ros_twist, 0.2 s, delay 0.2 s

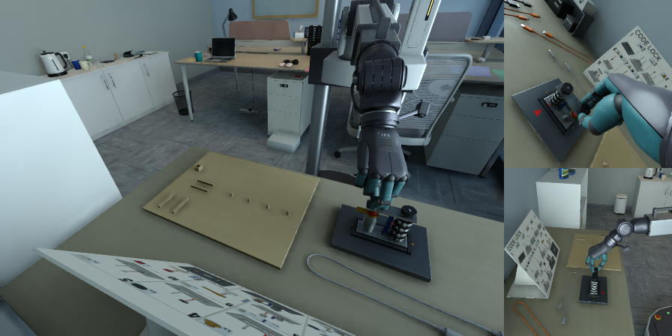R 721 139 114, 4 -1 -100, 94 34 3, 17, tips 16 32 121, 24 64 123, 7 64 123, -8 30 74, -16 31 64. Base. Camera 1119 88 443, -70 -40 -59, -46 89 -6

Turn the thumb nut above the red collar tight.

twist: {linear: {x: 0.001, y: 0.000, z: -0.001}, angular: {x: 0.01, y: -0.01, z: -1.97}}
gripper: {position: 0.002}
thumb: {thumb_x: 0.000, thumb_y: 0.000, thumb_z: 0.000}
index: {index_x: 0.000, index_y: 0.000, index_z: 0.000}
middle: {middle_x: -0.004, middle_y: 0.005, middle_z: 0.001}
ring: {ring_x: 0.000, ring_y: -0.002, ring_z: -0.006}
little: {little_x: -0.004, little_y: -0.002, little_z: -0.007}
cmd_vel: {linear: {x: 0.000, y: 0.000}, angular: {z: 0.00}}
